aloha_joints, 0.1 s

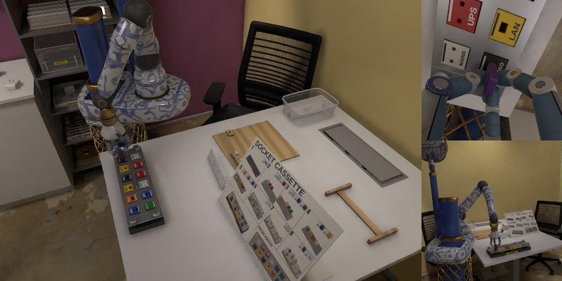R joints 67 36 -42 133 60 32 6, -6 -324 89, 6 -3 -100, -96 -27 -5, 10, tips 0 -14 146, 11 6 145, -10 7 145. Torso joints 526. Base. Camera 489 -1253 962, -10 76 -64, 99 11 -2
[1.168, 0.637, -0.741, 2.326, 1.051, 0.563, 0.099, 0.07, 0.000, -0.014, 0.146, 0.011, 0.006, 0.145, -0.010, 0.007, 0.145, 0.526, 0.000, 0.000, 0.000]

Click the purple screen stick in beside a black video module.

[1.165, 0.636, -0.743, 2.325, 1.045, 0.565, 0.102, 0.00, -0.001, 0.004, 0.136, 0.006, -0.003, 0.141, -0.001, -0.008, 0.137, 0.526, 0.000, 0.000, 0.000]
